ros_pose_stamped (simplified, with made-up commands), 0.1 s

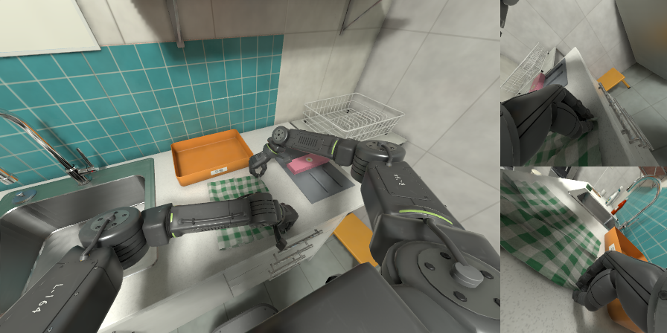R 553 -245 11, 1 3 -100, 16 99 4, 0, tips 13 24 103, 16 36 103, 5 34 102, -8 34 53, -18 32 48. L 310 -237 12, 0 0 -100, -16 99 0, 0, tips 12 -29 104, 20 -37 104, 5 -37 105, -8 -34 53, -18 -33 48. Base. Camera 128 -34 538, 65 -28 -70, -39 -92 0
right_pose: {position: {x: 0.5534, y: -0.2454, z: 0.0113}, orientation: {x: 0.078, y: 0.997, z: 0.018, w: 0.002}}
right_gripper: {position: 0.0000}
right_thumb: {thumb_x: 0.0127, thumb_y: 0.0235, thumb_z: 0.1028}
right_index: {index_x: 0.0164, index_y: 0.0364, index_z: 0.1030}
right_middle: {middle_x: 0.0045, middle_y: 0.0339, middle_z: 0.1020}
right_ring: {ring_x: -0.0082, ring_y: 0.0342, ring_z: 0.0534}
right_little: {little_x: -0.0178, little_y: 0.0325, little_z: 0.0484}
left_pose: {position: {x: 0.3100, y: -0.2366, z: 0.0124}, orientation: {x: 0.079, y: -0.997, z: 0.002, w: 0.001}}
left_gripper: {position: 0.0000}
left_thumb: {thumb_x: 0.0121, thumb_y: -0.0291, thumb_z: 0.1042}
left_index: {index_x: 0.0196, index_y: -0.0374, index_z: 0.1039}
left_middle: {middle_x: 0.0051, middle_y: -0.0374, middle_z: 0.1051}
left_ring: {ring_x: -0.0084, ring_y: -0.0338, ring_z: 0.0531}
left_little: {little_x: -0.0180, little_y: -0.0332, little_z: 0.0481}
base: {forward: 0.0000, left: 0.0000, turn_left: 0.000}

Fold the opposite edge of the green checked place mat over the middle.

right_pose: {position: {x: 0.5544, y: -0.2441, z: 0.0113}, orientation: {x: 0.078, y: 0.997, z: 0.020, w: 0.002}}
right_thumb: {thumb_x: 0.0167, thumb_y: 0.0575, thumb_z: 0.0868}
right_index: {index_x: 0.0124, index_y: 0.0204, index_z: 0.0940}
right_middle: {middle_x: 0.0020, middle_y: 0.0208, middle_z: 0.0930}
right_ring: {ring_x: -0.0082, ring_y: 0.0342, ring_z: 0.0514}
right_little: {little_x: -0.0168, little_y: 0.0335, little_z: 0.0464}
left_pose: {position: {x: 0.3105, y: -0.2363, z: 0.0107}, orientation: {x: 0.079, y: -0.997, z: 0.003, w: 0.002}}
left_thumb: {thumb_x: 0.0177, thumb_y: -0.0665, thumb_z: 0.0818}
left_index: {index_x: 0.0125, index_y: -0.0215, index_z: 0.0939}
left_middle: {middle_x: 0.0016, middle_y: -0.0195, middle_z: 0.0916}
left_ring: {ring_x: -0.0084, ring_y: -0.0338, ring_z: 0.0516}
left_little: {little_x: -0.0171, little_y: -0.0342, little_z: 0.0466}
